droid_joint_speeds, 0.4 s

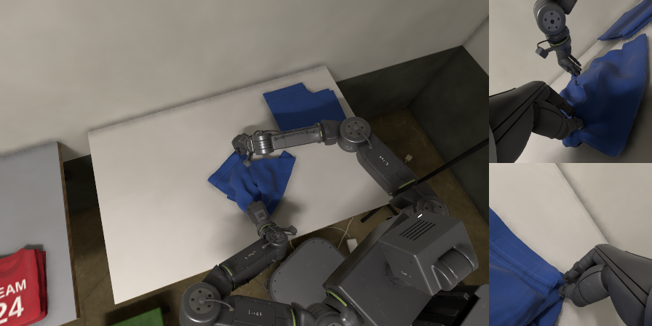R joints 89 17 -101 71 60 -56 60, 659 -28 29, 0 -1 -100, 99 13 0, 0, tips 14 30 104, 18 42 106, 3 39 105, -11 38 102, -23 40 92. L joints 105 44 -128 142 11 -68 107, 436 85 52, 32 -11 -94, -89 30 -34, 0, tips 17 -35 104, 18 -49 107, 1 -42 105, -11 -38 102, -23 -40 92. Torso joints 614. Base. Camera 276 303 1080, 29 -27 -92, -67 -74 1

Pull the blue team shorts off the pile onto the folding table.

[0.00, 0.00, 0.00, 0.00, 0.00, 0.00, 0.00, 0.41, -0.019, -0.170, 0.072, 0.010, 0.143, 0.041, -0.004, 0.118, 0.022, -0.002, 0.082, 0.003, -0.001, 0.081, 0.003, 0.00, 0.00, 0.00, 0.00, 0.00, 0.00, 0.00, 0.42, -0.018, 0.175, 0.073, 0.006, -0.139, 0.041, -0.004, -0.103, 0.018, -0.004, -0.079, 0.002, -0.001, -0.082, 0.000, 0.000, 0.000, 0.000, 0.000]
